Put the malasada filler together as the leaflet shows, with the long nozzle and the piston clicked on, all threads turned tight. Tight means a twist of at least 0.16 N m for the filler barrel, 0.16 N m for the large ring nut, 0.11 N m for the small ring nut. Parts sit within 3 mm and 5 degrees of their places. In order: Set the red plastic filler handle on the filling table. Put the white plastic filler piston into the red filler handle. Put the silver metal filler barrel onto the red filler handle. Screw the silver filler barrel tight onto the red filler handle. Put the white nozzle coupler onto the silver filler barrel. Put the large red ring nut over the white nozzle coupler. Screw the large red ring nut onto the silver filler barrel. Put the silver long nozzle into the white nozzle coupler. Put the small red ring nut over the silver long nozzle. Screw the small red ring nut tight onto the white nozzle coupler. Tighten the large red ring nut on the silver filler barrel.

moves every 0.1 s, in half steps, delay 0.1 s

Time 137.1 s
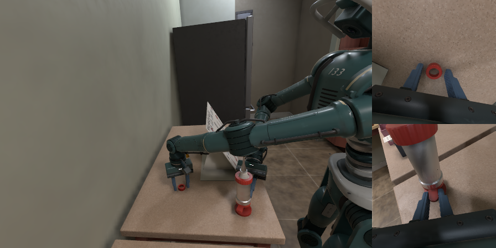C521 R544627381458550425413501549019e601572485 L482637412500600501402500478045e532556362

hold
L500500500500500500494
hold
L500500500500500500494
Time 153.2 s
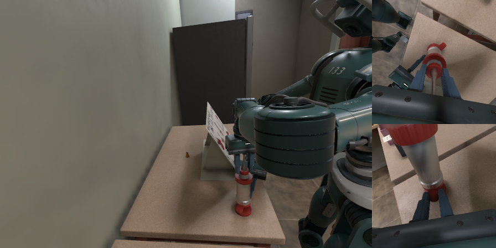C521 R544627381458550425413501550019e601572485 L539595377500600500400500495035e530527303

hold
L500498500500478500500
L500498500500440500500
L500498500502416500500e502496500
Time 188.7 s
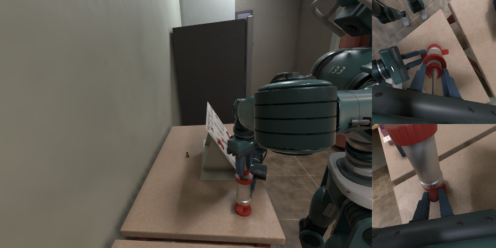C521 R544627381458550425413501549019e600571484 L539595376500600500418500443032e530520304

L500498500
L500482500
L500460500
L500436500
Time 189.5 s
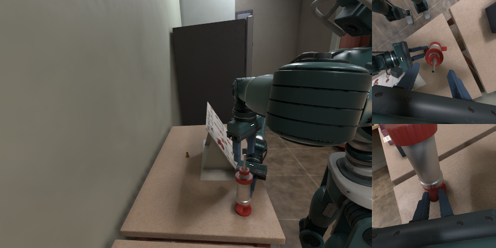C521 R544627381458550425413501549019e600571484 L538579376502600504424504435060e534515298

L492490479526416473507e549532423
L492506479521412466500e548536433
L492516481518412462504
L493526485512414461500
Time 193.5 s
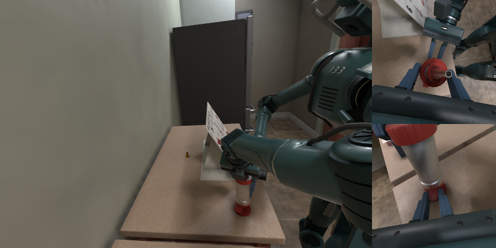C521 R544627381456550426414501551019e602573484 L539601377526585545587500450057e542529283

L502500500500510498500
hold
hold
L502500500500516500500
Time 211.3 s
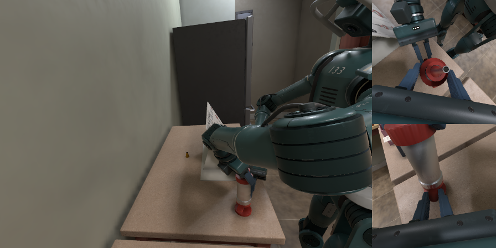C521 R544628381458550425413500549019e600572484 L540601377546585524545500411056e534527296

L500500500500514500500
L502500500500524500500
L500500500500518500500
hold
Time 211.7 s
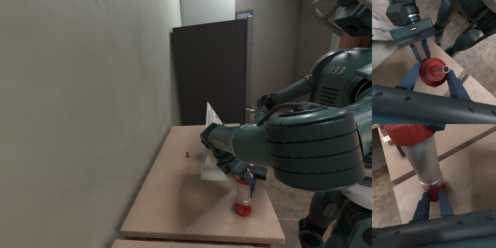C521 R544628381458550425413500549019e601572484 L540601377548585519537500407056e532527298

L500500500500502500500
hold
L500500500500502500500
L502500500500514500500
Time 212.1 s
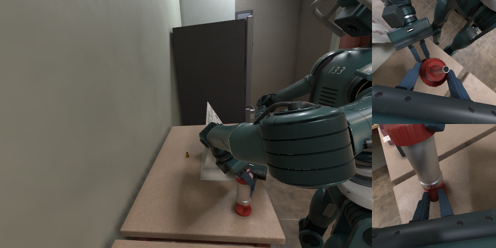C521 R544628381458550425413500549019e601572484 L540601377549585518534500406056e532527299

L502500500500526500500
L500500500500518500500
L500500500500506500500
hold
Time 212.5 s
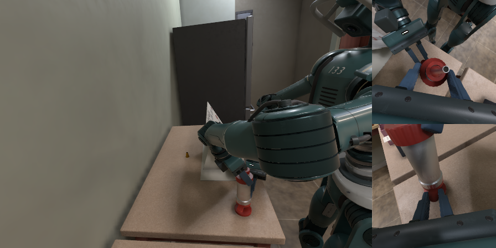C521 R544628381458550425413501549019e601572484 L540601377551585511522500402056e530528302

hold
L500500500500514500500
L500500500500526500500
L500500500500520500500e492492521
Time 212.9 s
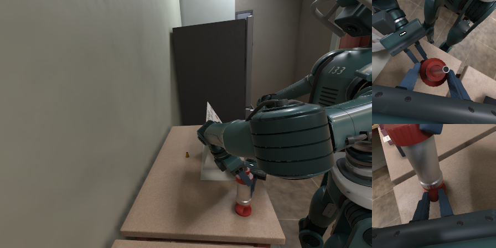C521 R544628381458550425413500549019e601572484 L540601377552585507514500401056e530528303

hold
hold
L500500500500514500500
L500500500500526500500
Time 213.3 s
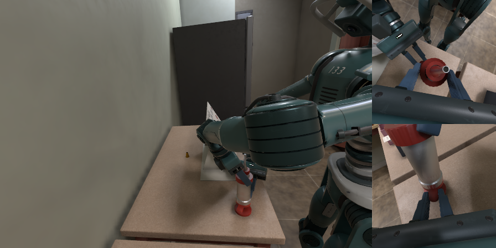C521 R544627381458550425413500549019e601572484 L540601376552585504507500400056e529527306

L500500500500520500500
hold
hold
L500500500502500502514
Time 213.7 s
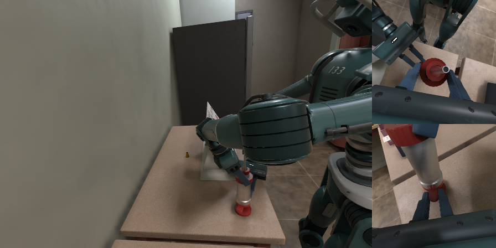C521 R544628381457551425413500549019e601572484 L540601376552585497495500400056e527527309

hold
L500500500500500500500
hold
L500500500500498500500
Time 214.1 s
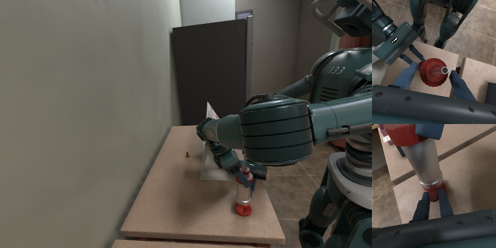C521 R544628381458551425413501549019e600572484 L540602376552585498495500400070e527527309

L500500500500486500500
L500500500500472500500
L502500502500468500500
L502500502500468500500
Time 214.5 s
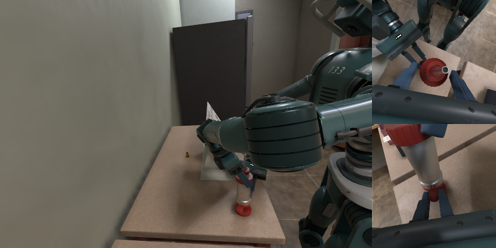C521 R544628381458551425413501549019e600572484 L540602377552585505509500400070e529527306

L500500500500466500500
L498500500500466500500
L498500500500468500500
L500500500500468500500e514494475
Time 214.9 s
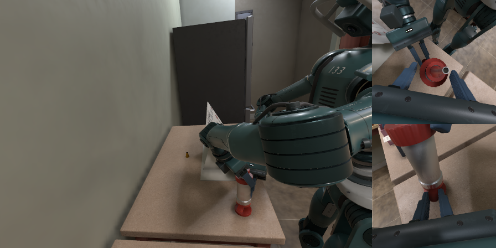C521 R544628381458551425413501549019e600572484 L540602377549586518534500406070e532528299

L500500502500466500500
L500500500500466500500
L500500500500468498500
L500500500500468500500
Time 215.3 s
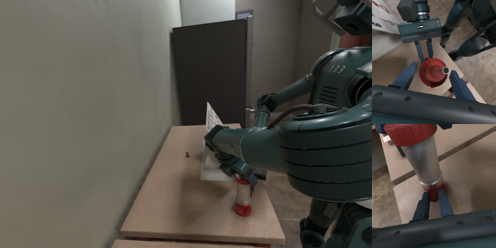C521 R544628381458550425413501549019e600571484 L540602377543585529557500418070e535527293

L500500500500468500500
L500498500500468500500
L500500502500468500500
L500500502500470500500
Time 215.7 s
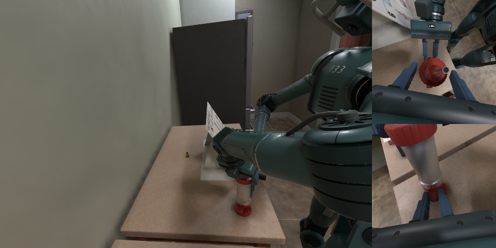C521 R544628381458550425413501549019e601571484 L540601377534586539576500435070e539528288

L500500500500480500500
hold
hold
L498500500500500500460
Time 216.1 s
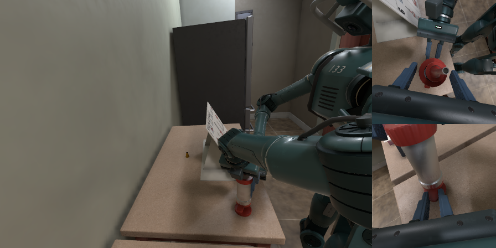C521 R544628381458550425413501549019e601571484 L540601377529585543583500444070e541528285

L500500500500500500460
L500500500500502500460
L502500500500502500460
L500500500500500500490
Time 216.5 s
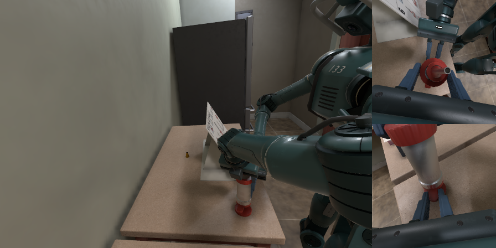C521 R544628381458550425413501549019e601571484 L540601377529585543583500444056e541528285

L500500500500500500490
L500500500500500500490
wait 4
L502500500500514500500
L502500498500530500500
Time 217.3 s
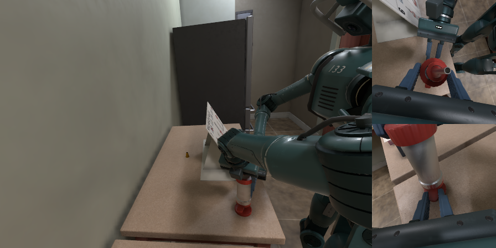C521 R544628381458550425413500549019e601571484 L540601377529586543583500444055e541528285

L502500500500534500500e481496528
L502500500500532500500
L502500500500522500500
hold
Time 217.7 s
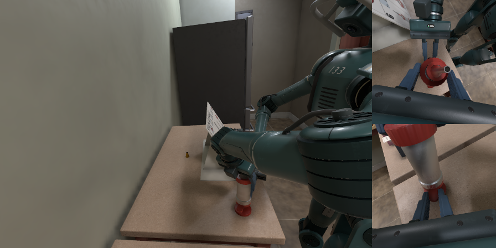C521 R544627381457550425414500550019e601573484 L540601377537586536569500428055e538527289

hold
L504500500500504498520
hold
L500500500500504500500
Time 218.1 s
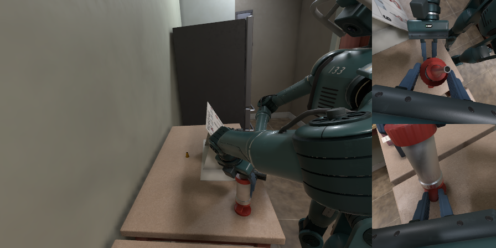C521 R544627381457550425414500550019e601573484 L540601377539585535567500426060e537527290

hold
L498500498
L491496491
L482492484500500500504
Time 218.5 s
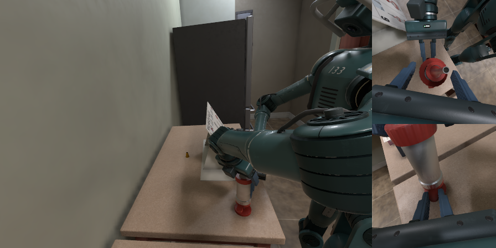C521 R544628381458550425413501549019e600572484 L540601377539585534566500425075e537527290

L474490476
L471488475500500500503
L474490478
L480490484
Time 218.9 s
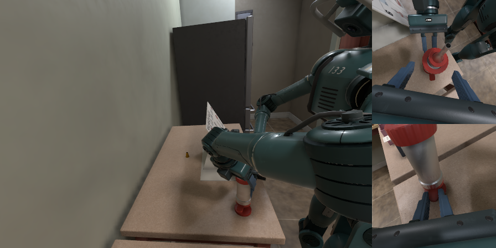C521 R544628381458550425413501549019e600572484 L535599372539585534566500425081e539527287

L489476491
L498456498496496500491e506480495
L506438503484478500500
L511428509472458499483
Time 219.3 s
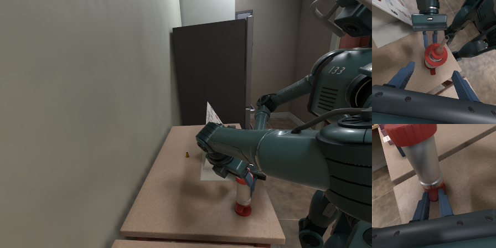C521 R544628381458551425413501549019e600572484 L532594370539586534567499425076e541526285

L515432513462440500500
L518442516454426502490
L518458516454414506500e488438537
L518472516459410510500e486434548
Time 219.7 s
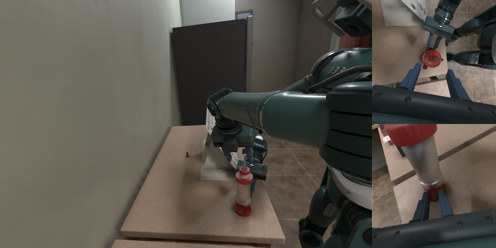C521 R544628381458550425413501549019e600572484 L535579373525594522592484463053e540517288

L515484515465414511500e487442551
L515494513471422515500e487450555
L511500509479440514500e490462545
L509500507489458509500e495472537
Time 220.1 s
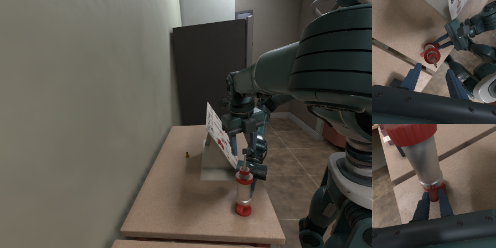C521 R544628381458550425413501549019e600572484 L538575376506600505595493529053e538503299

L504500504494476505500
hold
hold
L500518498
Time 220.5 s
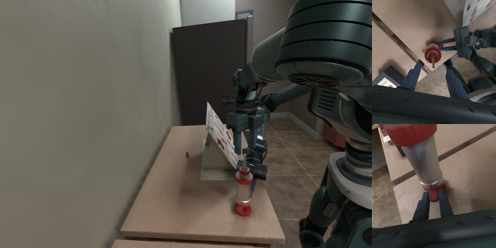C521 R544628381458550425413501549019e600571484 L539575377501600500587500549053e537499304

L500536498500500500496
L498554498
L498564498500500500496
L500562498
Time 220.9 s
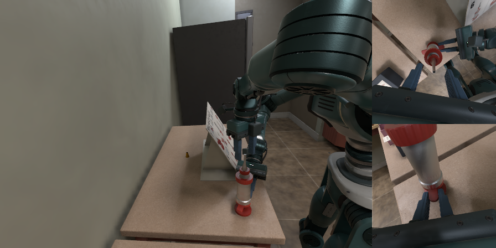C521 R544628381458551425413501549019e600571484 L539582376501600500588499548049e535502305

L500554500e482538506
L500540500e486536505
L500524500
L500510500
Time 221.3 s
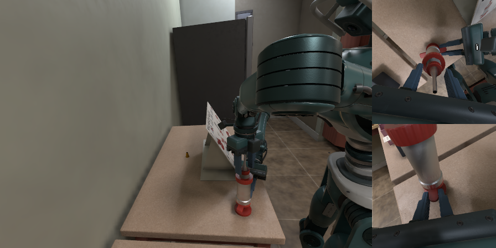C521 R544628381458551425413501549019e600571484 L539594376501600500588499548047e531510307

hold
hold
L500500500500500500494
hold
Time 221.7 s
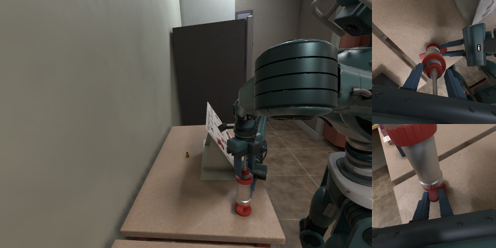C521 R544628381458550425413501549019e600571484 L539595376501600500588499548047e531510307

L500500500500500500494
L500500500500500500494
L500500500500500500494
L500500500500500500494
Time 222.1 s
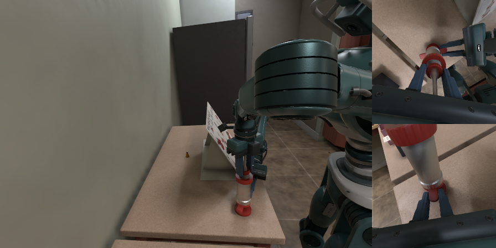C521 R544627381458551425413501549019e600571484 L539595376501600500588499548033e531510307

hold
hold
L500500500500506500494
L500500500500528500500
L500500500500548500500
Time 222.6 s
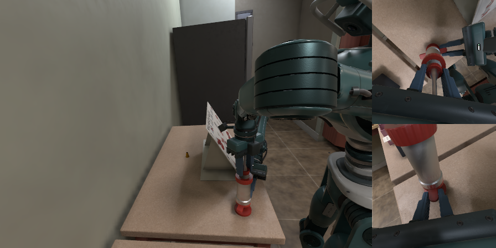C521 R544627381458551425413501549019e601571484 L539595376501600500590499544032e531510307

L500500500500536500500
hold
hold
L500500500502520500500
